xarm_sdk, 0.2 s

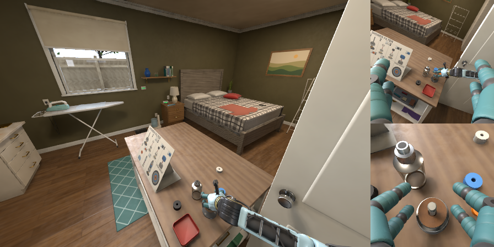R 464 -341 905, 71 -19 -68, -26 -97 0, 56, tips 19 -36 131, 19 36 131, -19 36 131, -19 -36 131. L 380 182 1380, 41 -87 -27, -83 -48 28, 112, tips 19 66 131, 19 -66 131, -19 -66 131, -19 66 131. Base. Camera 136 -40 1517, 82 -39 -42, -43 -90 0
right.set_servo_cartesian([464.0, -340.8, 905.3, -179.7, -46.9, -15.3])
right.set_gripper_position(426)
right.move_thumb(18.9, -36.3, 131.4)
right.move_index(18.6, 35.8, 131.2)
right.move_middle(-18.6, 35.8, 131.1)
right.move_ring(-18.6, -35.9, 131.2)
left.set_servo_cartesian([379.6, 182.4, 1380.4, 134.1, -67.4, -16.4])
left.set_gripper_position(850)
left.move_thumb(18.6, 66.1, 131.0)
left.move_index(18.6, -66.2, 131.0)
left.move_middle(-18.6, -66.2, 131.0)
left.move_ring(-18.6, 66.2, 131.0)
base.move(0.0, 0.0, 0.0)

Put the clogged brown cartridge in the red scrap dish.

right.set_servo_cartesian([463.2, -339.9, 893.8, -179.8, -46.9, -15.2])
right.set_gripper_position(429)
right.move_thumb(18.9, -36.5, 131.4)
right.move_index(18.6, 36.1, 131.2)
right.move_middle(-18.6, 35.8, 131.4)
right.move_ring(-18.6, -35.4, 131.2)
left.set_servo_cartesian([379.2, 182.3, 1380.6, 134.1, -67.5, -16.4])
